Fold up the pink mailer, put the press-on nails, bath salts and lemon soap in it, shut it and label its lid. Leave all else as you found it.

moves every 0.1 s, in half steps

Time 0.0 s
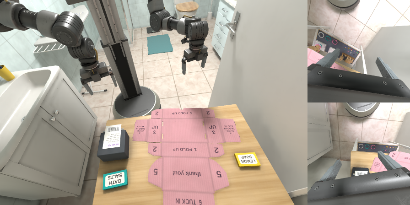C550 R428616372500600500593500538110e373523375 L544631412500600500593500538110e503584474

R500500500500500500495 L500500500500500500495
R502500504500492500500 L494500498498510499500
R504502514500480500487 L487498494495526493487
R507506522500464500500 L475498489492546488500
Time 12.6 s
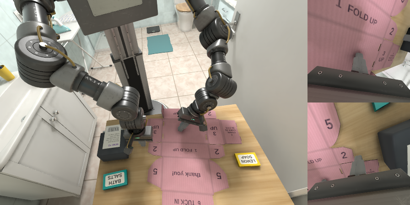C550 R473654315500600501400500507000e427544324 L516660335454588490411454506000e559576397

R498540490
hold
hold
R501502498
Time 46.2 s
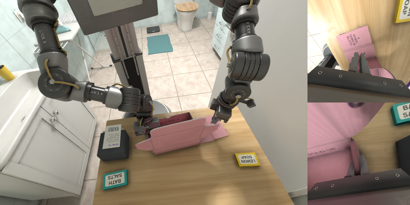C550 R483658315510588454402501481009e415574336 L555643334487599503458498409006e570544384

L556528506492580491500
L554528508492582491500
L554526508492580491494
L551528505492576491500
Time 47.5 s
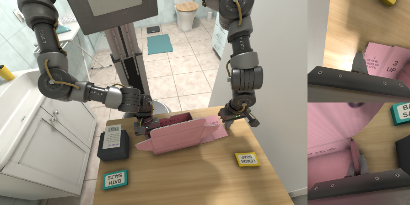C550 R483658315510588454402501481009e415574336 L573659336500600500402500479000e566550384

hold
L497500497
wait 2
L498500499
hold
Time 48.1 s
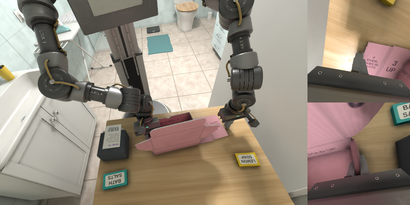C550 R483658315510588454402501481009e415574336 L573659336500600500402500479000e566550384

hold
L502504494500502500500
L506510490
L504514490
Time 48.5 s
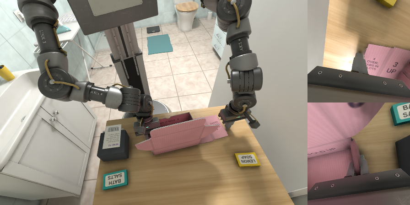C550 R483658315510588454402501481009e415574336 L573660335500600500402500480000e565551383

L498516493
L488510495
L480506496
L477506496
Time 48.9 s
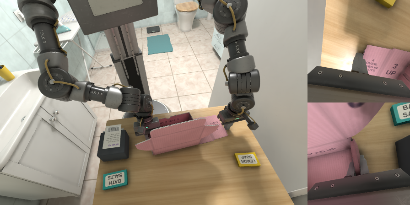C550 R483658315510588454402501481009e415574336 L572661334500600500402500480000e562553382

L483504495
L484492497
L483478495
L481462494
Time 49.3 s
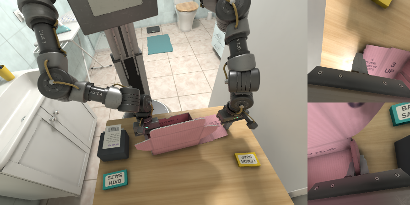C550 R482658315509588454402500481009e415574336 L571658334501600500402501480000e564551382

L474452493
L460450491
L444450488
L428462485
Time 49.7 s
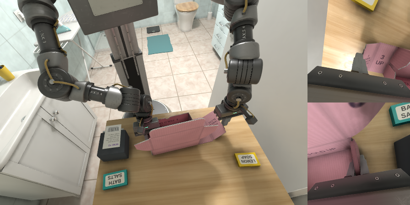C550 R482658314509588453402500481009e415574336 L566649333502600500402502480000e568542382

L419476483
L425494485
L444508488502502504500
L498518499499502513500
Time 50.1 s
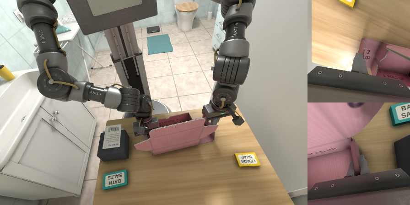C550 R482658314510588454402500481009e415574336 L553644330500600500402500480000e565540379

L552522511497500521500
L585530516493500529500
L583544517494500532500
L569560512494500532500
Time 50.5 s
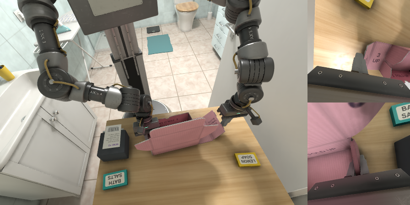C550 R482658315509588454402500480009e414574336 L565651333483598497403482481000e571545386

L544562507493500529500
L503542497495500524500
L470516492494500522500
L451498486491498519500
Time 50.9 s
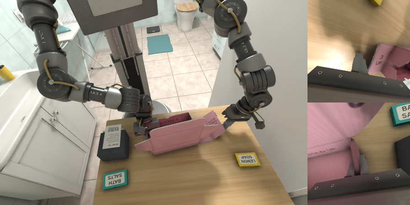C550 R482658315510588454402500480009e414574336 L566659333463593493409463482000e564557386

L454492489487496518516
L464478490484494518500
L474464490480490520536
L476456487476488519500
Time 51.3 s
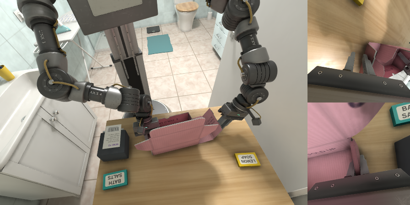C550 R482658315510588454402500480009e414574336 L560655332454587482414451483023e575555394

L472456486471486517530
L463462481468482515500
L455468479468478512510
L446476479472480508500
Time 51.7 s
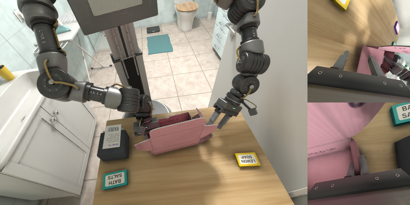C550 R482658315510588454402500480009e414574335 L553647329450576459422440484059e587557409

L445480481478484504500
L445486484486490501500
L447490485
L450494488500498494500
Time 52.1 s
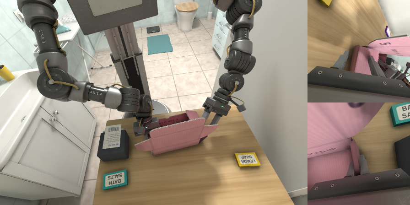C550 R482658315510588454402500480009e414574335 L541643325453571447423438485059e588561414

L454494489501500490497
L458498490499498486500
L463502491500498484495
L464510492500498484500
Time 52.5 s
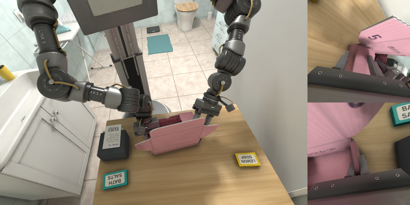C550 R482658315510588454402500480009e414574336 L533642324461575446418445484054e586561411

L468514494501500490500
L480514496500500494500
hold
hold
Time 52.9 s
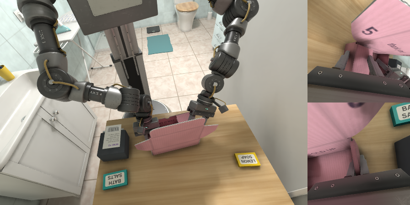C550 R482658315510588454402500480009e415574336 L530644323464576446416448484054e583563409

L498514499502496480491
L498524499503494460483
L500532500504496450500
L498538499504498453490
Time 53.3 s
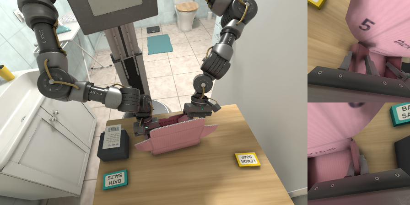C550 R482658315509588454402500480009e415574336 L531647324483582446407468480039e580563404

L500546500506500457490
L503546500506500463490
L504540498507502471491
L507536501507502480486
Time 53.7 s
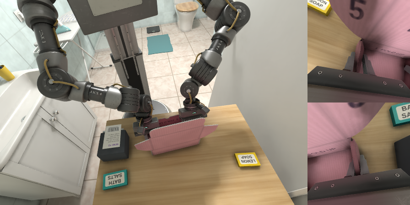C550 R482658315510588454402500480009e415574336 L532653324509585448402497480019e572565397

L507532501
L506528500503500497492
L506522500502500501500
hold
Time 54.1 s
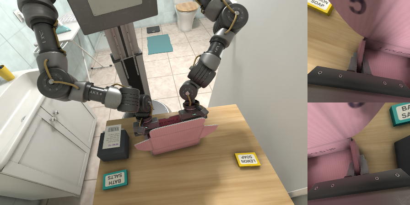C550 R482658315510588454402500480009e415574336 L533655324511585449402500480011e570565396

L501524498
L501530498503500500497
L501536498
L500540497
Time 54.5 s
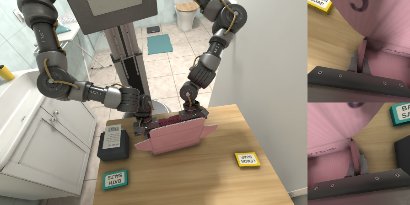C550 R482658315510588454402500480009e415574336 L533657324511586450402500479010e570566396

L500538497
hold
hold
L501528496
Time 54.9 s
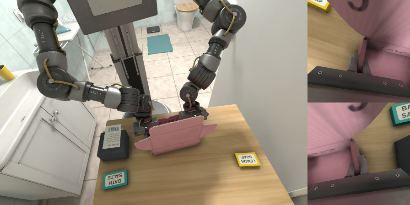C550 R482658315510588454402500480009e415574336 L533657324511587452402500479010e569566396

R503506497497500500500 L500516497497500500500
R501502496500500500517 L500504497500500500516
R501500496 L500500497
hold
